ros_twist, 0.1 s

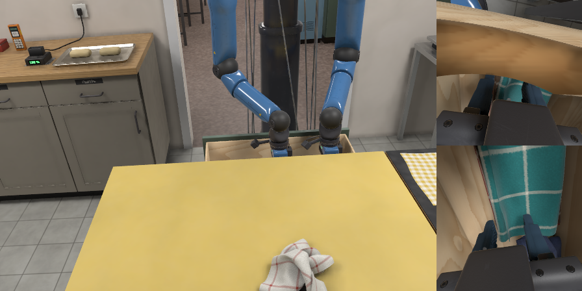R 318 -55 645, 8 0 -100, 100 0 8, 42. L 314 125 644, 8 0 -100, 100 0 8, 43. Base. Camera 1492 -210 1547, -84 -4 -54, -1 100 -7

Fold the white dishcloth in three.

right_twist: {linear: {x: -0.027, y: 0.000, z: 0.004}, angular: {x: 0.00, y: 0.20, z: 0.00}}
right_gripper: {position: 0.044}
left_twist: {linear: {x: -0.029, y: 0.001, z: 0.005}, angular: {x: 0.00, y: 0.19, z: 0.00}}
left_gripper: {position: 0.046}
cmd_vel: {linear: {x: 0.000, y: 0.000}, angular: {z: 0.00}}
